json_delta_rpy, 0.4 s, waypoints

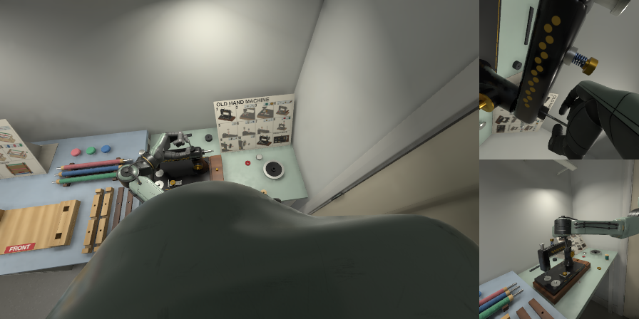R 578 14 283, -10 -97 -21, 100 -10 -1, 12, tips 22 34 129, 23 78 131, 8 52 89, -13 49 80. Base. Camera 90 -23 982, 43 -17 -89, -36 -93 0

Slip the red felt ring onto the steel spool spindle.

{"arm": {"position": {"x": 3.6, "y": 9.5, "z": 48.0}, "rotation": {"roll": 1.9, "pitch": 4.7, "yaw": -0.4}, "grip": 0.18, "thumb": {"thumb_x": 0.0, "thumb_y": -6.0, "thumb_z": 0.0}, "index": {"index_x": -1.0, "index_y": 6.3, "index_z": 0.0}, "middle": {"middle_x": 0.0, "middle_y": 0.1, "middle_z": 0.2}, "ring": {"ring_x": 0.0, "ring_y": 0.0, "ring_z": 0.1}}, "base": {"forward": -0.3, "left": 0.0, "turn_left": 0.0}}
